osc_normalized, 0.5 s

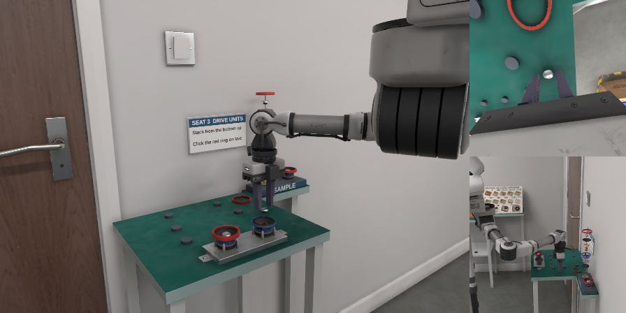R 664 -213 26, 0 0 -100, -22 -98 0, 30. Base. Camera 121 467 354, 67 -70 -22, -73 -69 -2

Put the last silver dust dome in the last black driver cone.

[0.000, -0.001, -0.043, 0.000, 0.000, 0.000, 0.45, 0.000, 0.000, 0.000]
